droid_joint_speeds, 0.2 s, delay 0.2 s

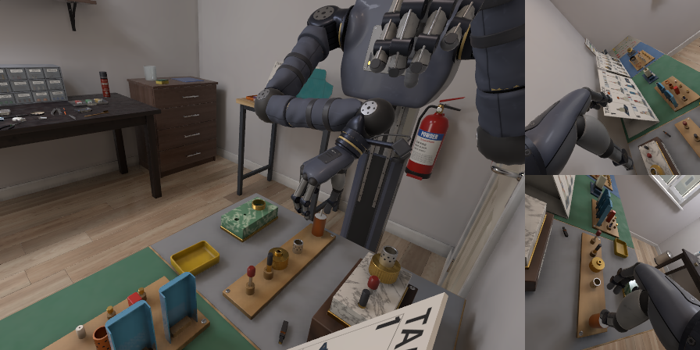R joints 50 3 -78 94 13 -112 102, 477 41 91, 0 0 -100, 87 -50 0, 37, tips 15 21 124, 24 73 125, 6 73 125, -10 40 66, -21 39 60. L joints 58 13 -19 105 17 -111 24, 610 164 388, 17 0 -98, -98 0 -17, 96, tips 15 12 123, 21 -106 124, 4 -106 125, -13 -107 122, -28 -104 102. Torso joints 803. Camera 940 250 404, -71 -56 -44, -64 76 7

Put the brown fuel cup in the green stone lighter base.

[0.13, -0.01, -0.17, 0.14, 0.23, -0.21, 0.36, 0.62, 0.000, 0.000, 0.000, 0.000, 0.000, 0.000, 0.000, 0.000, 0.000, 0.000, 0.000, 0.000, 0.000, 0.000, 0.000, 0.00, 0.00, 0.00, 0.00, 0.00, 0.00, 0.00, 0.00, 0.000, 0.000, 0.000, 0.000, 0.000, 0.000, 0.000, 0.000, 0.000, 0.000, 0.000, 0.000, 0.000, 0.000, 0.000, 0.000]
